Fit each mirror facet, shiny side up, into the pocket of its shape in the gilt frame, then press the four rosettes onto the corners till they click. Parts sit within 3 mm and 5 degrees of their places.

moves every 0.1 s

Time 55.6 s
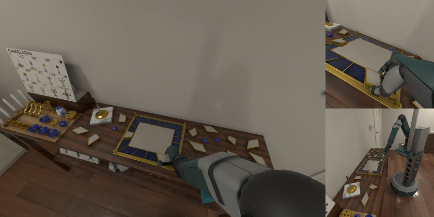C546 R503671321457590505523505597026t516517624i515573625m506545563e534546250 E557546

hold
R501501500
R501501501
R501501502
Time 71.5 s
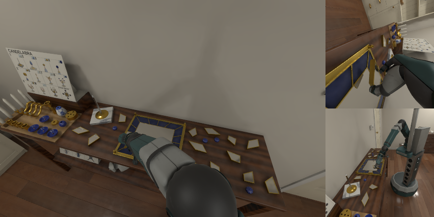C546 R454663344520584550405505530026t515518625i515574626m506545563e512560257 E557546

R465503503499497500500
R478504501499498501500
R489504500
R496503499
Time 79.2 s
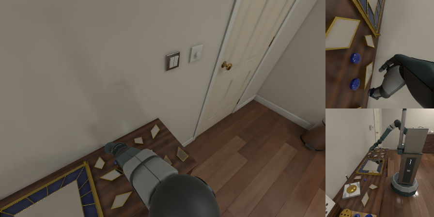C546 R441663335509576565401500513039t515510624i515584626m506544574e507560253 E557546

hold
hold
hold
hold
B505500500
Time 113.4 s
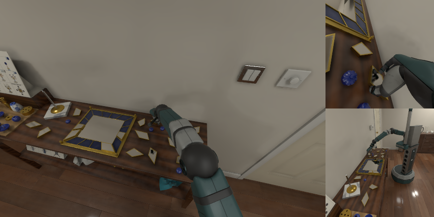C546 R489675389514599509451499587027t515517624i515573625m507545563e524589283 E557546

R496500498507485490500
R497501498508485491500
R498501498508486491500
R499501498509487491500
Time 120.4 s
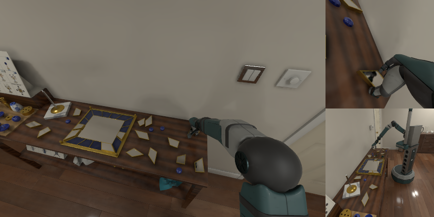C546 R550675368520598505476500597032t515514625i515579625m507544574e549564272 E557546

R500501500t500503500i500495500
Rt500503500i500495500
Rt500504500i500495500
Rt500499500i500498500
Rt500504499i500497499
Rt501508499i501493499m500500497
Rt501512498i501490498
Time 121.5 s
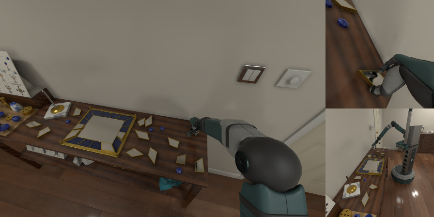C546 R550675369513599502485500599026t515518624i516574625m507544569e550564273 E557546

R503500500499514510500m500500497
R503500500499515511500
R502500500500515511500m500500497
R502500500501515511500
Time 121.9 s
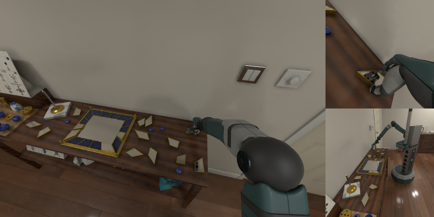C546 R551675369497600501508499600026t515518624i516574625m507544566e551565273 E557546

R502500499501515511500m500500497
R503500499502515511500
R503500499503515511500
R502500498503515511500m500501499
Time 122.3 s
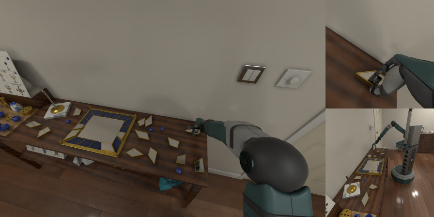C546 R551675368482598506530499595026t515518624i516574625m507544563e552564272 E557546

R502499498504514511500
R502498498504513510500
R501492499503511509500
R499484498503507506500
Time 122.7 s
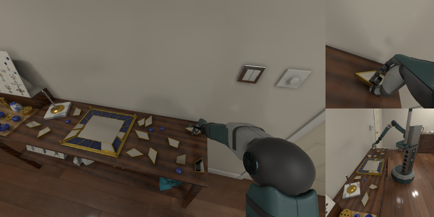C546 R551672368470594516547500588026t515518624i516574625m507545563e552562271 E557546

R491478495502502503500
R481476492500497500500
R468477488499492498500
R459482483498489497500
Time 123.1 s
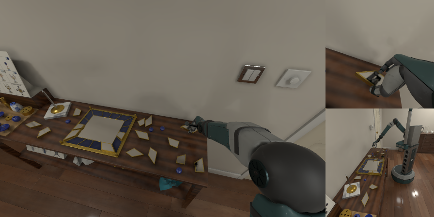C546 R541663364469594514541499591026t515518624i516574625m507545563e549556265 E557546

R454487478498488497500
R453492475498488497500
R453495472499487497500
R453498470499486497500
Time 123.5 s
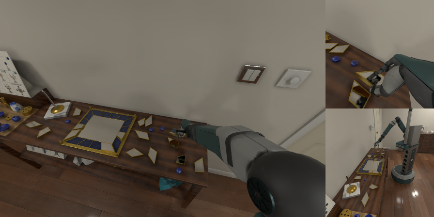C546 R522660353472596507523500597026t515518624i516574625m507545563e543550258 E557546

R453499469498486497500
R453500468498486497500
R453500468499486497500
R454499468499485497500
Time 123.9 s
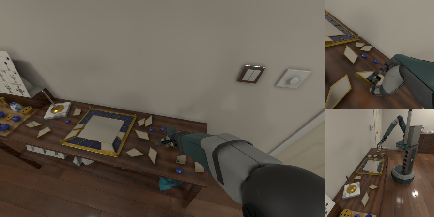C546 R503660339476597500502500600026t515518624i516574625m507545563e536547252 E557546

R455499466499485497500
R457499463499485497500
R460499460499485496500
R462499458499485496500
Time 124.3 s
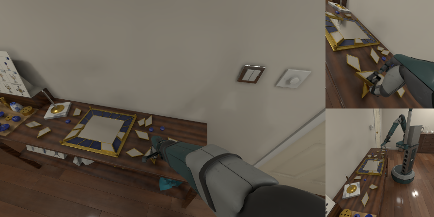C546 R489660326482598495483502599026t515518624i516574625m507545563e531544245 E557546

R464498456499485496500
R466498454499484497500
R468497453500484497500
R471497453500484497500
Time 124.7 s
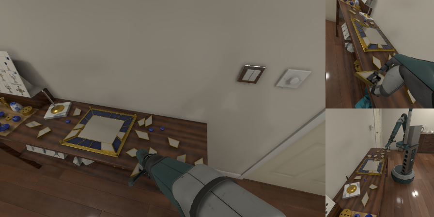C546 R474659304490599492458503591026t515518624i516574625m507545563e528541237 E557546

R476499459500486497500
R481502467499489498500
R487504479499493499500
R493504489
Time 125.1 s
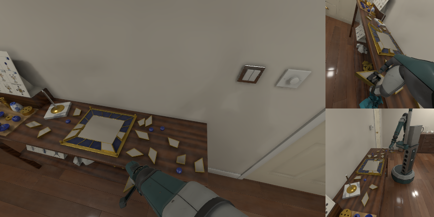C546 R468660293494599491447505584026t515518624i516574625m507545563e527540232 E557546

R497502496500499500500
hold
hold
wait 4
B500500497
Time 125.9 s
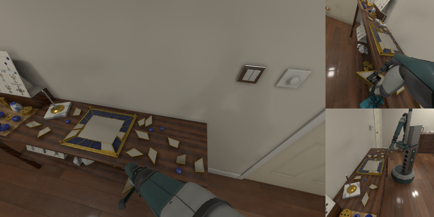C546 R467660292494599491446505584026t515518624i516574625m507545563e526540232 E557546

B500500490
B500500478
R501500500 B500500466
B500500456
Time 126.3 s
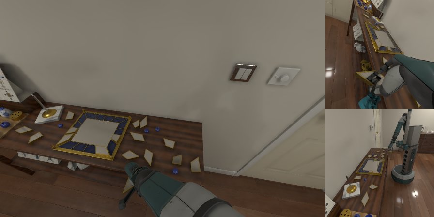C546 R467660292494599491446505584026t515518624i516574625m507545563e526540232 E557546

B500500447
B500500439
R501499500 B500500432
Rt500510499 B500500427
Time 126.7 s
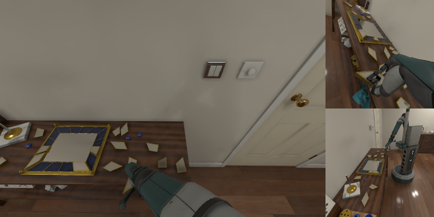C546 R468660292495599491446505584026t515518624i516574625m507545563e526540232 E557546

B500500423
B500500421
B500500421
B500500423
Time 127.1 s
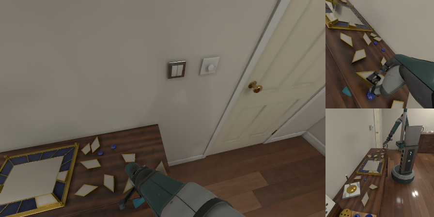C546 R468660292494599491446505584027t515517624i516573625m507545563e526540232 E557546

B500500427
B500500431
B500500438
B500500446
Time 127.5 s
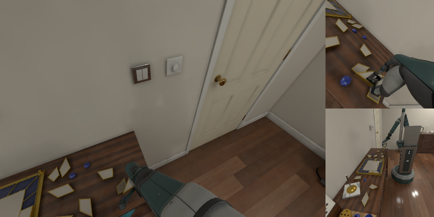C546 R468660292494599491446505584027t515518624i516573625m507545563e527540232 E557546

B500500456
B500500465
R500500500 B500500477
B500500488
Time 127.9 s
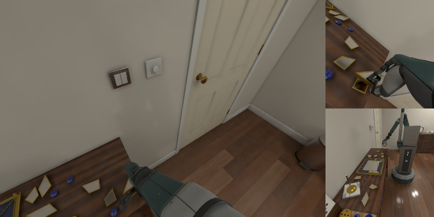C546 R468660292494599491446505584027t515517624i516573625m507545563e526540232 E557546

R499500499
hold
R500499500
hold
hold
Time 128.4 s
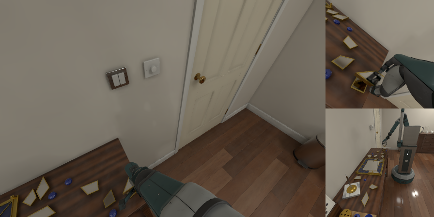C546 R467660292494599491446505584027t515517624i516573625m507545563e526540232 E557546

hold
B498500500
B494500500
B488500500
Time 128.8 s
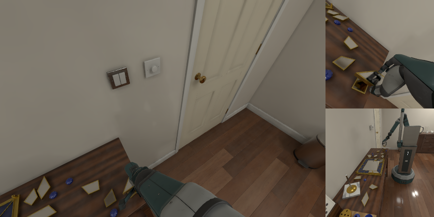C546 R467660292494599491446505584027t515517624i516573625m507545563e527540232 E557546

B482500500
B476500500
B470500501
B464500501
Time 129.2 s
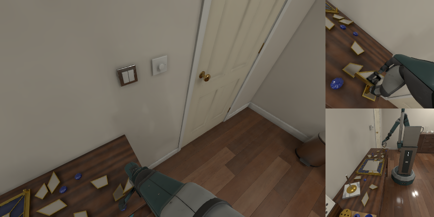C546 R467660292494599491446505584027t515517624i516573625m507545563e528540233 E557546

B459500501
B454500501
B449500501
B444500501
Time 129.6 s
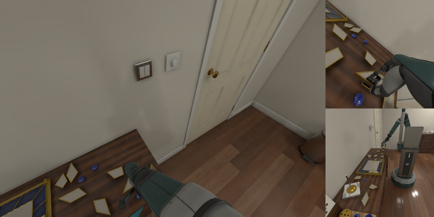C546 R467660292494599491446505584027t515517624i516573625m507545563e529540233 E557546

B441500502
B438500502
B435500502
B431500501
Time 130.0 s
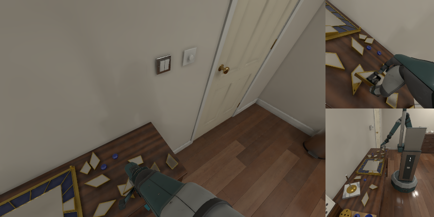C546 R467660292494599491446505584027t515517624i516573625m507545563e529540234 E557546

B429500502
B428500502
B426500502
B426500502
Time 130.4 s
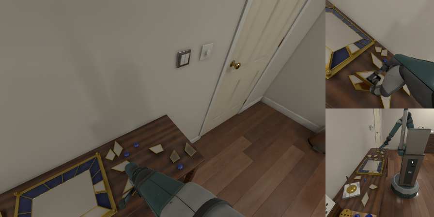C546 R467660292494599491446505584027t515517624i516573625m507545563e530540234 E557546

B426500502
B426500502
B427500501
B429500501
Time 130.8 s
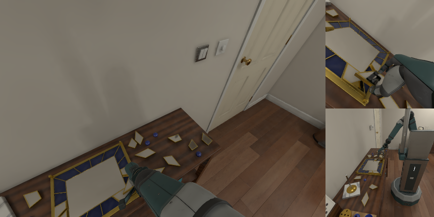C546 R467660292494599491446505584027t515517624i516573625m507545563e530540234 E557546

B431500502
B433500502
B436500502
B439500501
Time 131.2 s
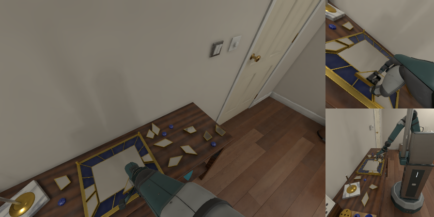C546 R468660292494599491446505584027t515517624i516573625m507545563e529540234 E557546

B443500501
B448500501
B452500501
B457500501
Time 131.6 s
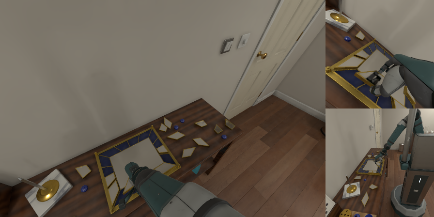C546 R467660292494599491446505584027t515517624i516573625m507545563e526540232 E557546

B462500501
B468500501
B473500501
B479500501
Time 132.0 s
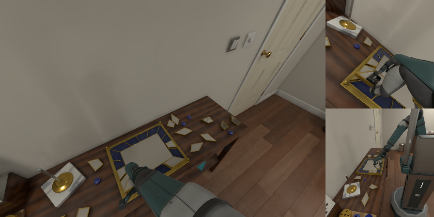C546 R468660292494599491446505584027t515517624i516573625m507545563e528540233 E557546

B485500500
B491500500
hold
hold
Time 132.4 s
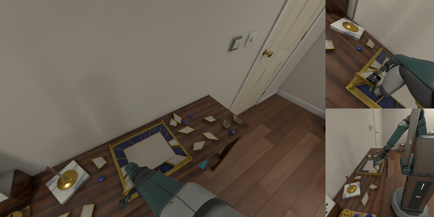C546 R468660292494599491446505584027t515517624i516573625m507545563e527540232 E557546

hold
hold
hold
R503502500
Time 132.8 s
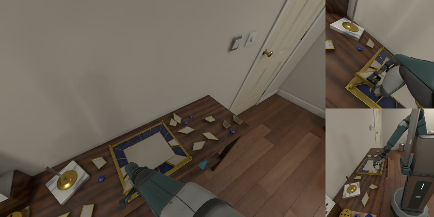C546 R467660292494599491446505584027t515517624i516573625m507545563e526540232 E557546

R506504501500501500500
R510507502
R512509502500502499500
R511508502
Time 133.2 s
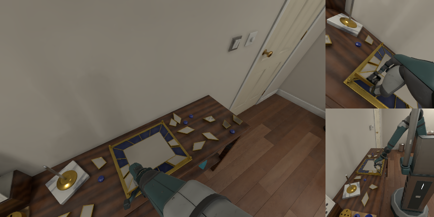C546 R471663293495599491447505585027t515517624i516573625m507545563e526540233 E557546

R508505502
R505502501501500500500t502511498
hold
hold
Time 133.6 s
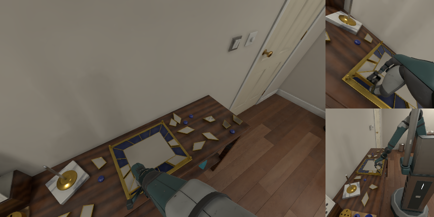C546 R473665293495600492448505585026t516518624i516573625m507545563e526540234 E557546

hold
hold
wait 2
R501504501
R501509501499500499500
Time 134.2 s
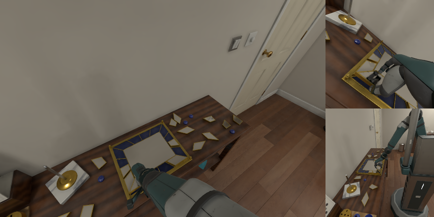C546 R473665293495600492448505585026t516518624i516573625m507545563e526541235 E557546

R501511501t500510499
R500511500
R501509499
R501506499
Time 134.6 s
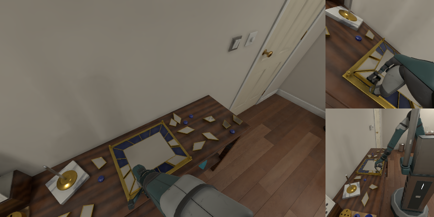C546 R474670293496599491448506585027t516517624i516573625m507545563e524543238 E557546

R501504500
R501503499
R500502500
hold
R499501500
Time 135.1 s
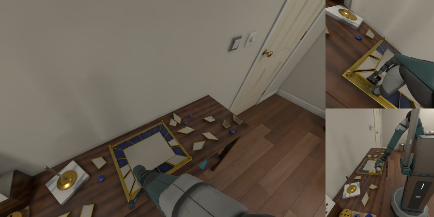C546 R474671294496600491448506585027t516517624i515573625m507545563e523543239 E557546

R498501501
hold
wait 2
Rt500509499i501493499
Rt500503500i500498500
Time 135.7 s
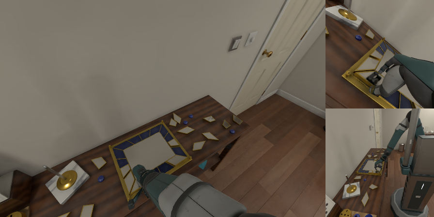C546 R473671294496600491448506585027t516517625i515573625m507545563e523543239 E557546

Rt500499500i500501500
Rt500497500i500503500
Rt500496500i500506500
Rt500495500i500509501m500499505
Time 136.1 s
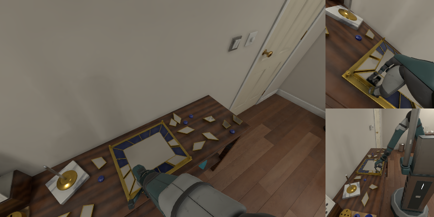C546 R473671294496600491448506585030t515514625i515573625m507545563e523543239 E557546

Rt500497500i500510501m500499506
Rt500499500i500510501m500500507
R500502500t500501500i500508500m500500506
Ri499507500m500500505
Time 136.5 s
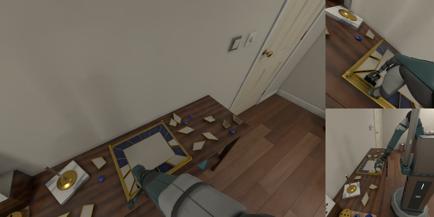C546 R473671294496600491448505585037t515511625i516581626m507544570e523543239 E557546

Rm500499504
R500502500
hold
hold
R500497500i499503500
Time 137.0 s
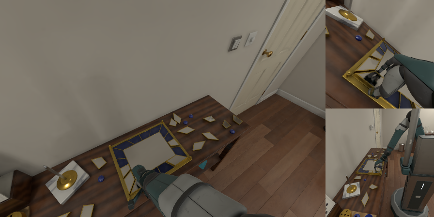C546 R473671294496600491448505585037t515512625i515584626m507543574e523543239 E557546

R501490501t500498499i500505499
R505483506500501499500t500498500i500501500
R511481512501502499500i501498500
R520487523502504499500i500497500
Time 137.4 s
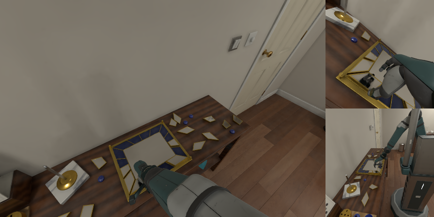C546 R475665296496600492449505586040t515510625i515587625m507543574e527541236 E557546

R529494532503505498500
R537498536503506497500
R542500536503507497500
R545501536503507497500
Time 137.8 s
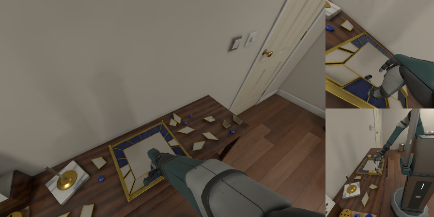C546 R492664312500600496459503591039t515509625i515584625m507543574e531541240 E557546

R546502536503507497500
R547502534503507496500
R549502532503506496500
R550501530503506496500
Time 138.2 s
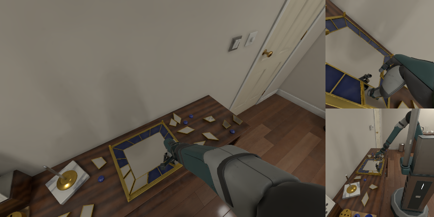C546 R509665325504600499467502594039t515509625i515584625m507543574e536543246 E557546

R552502527502507496500
R553502524502507496500
R554502521502506496500
R555501519502506496500
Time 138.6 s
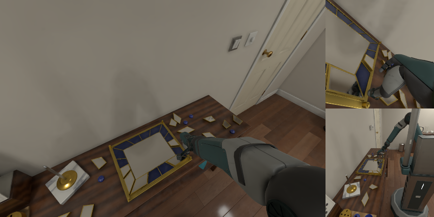C546 R533665336510600501477501597039t515509625i515584625m507543574e543545251 E557546

R555502516502506496500
R549504512502505496500
R540506509501504497500
R525506506501503498500
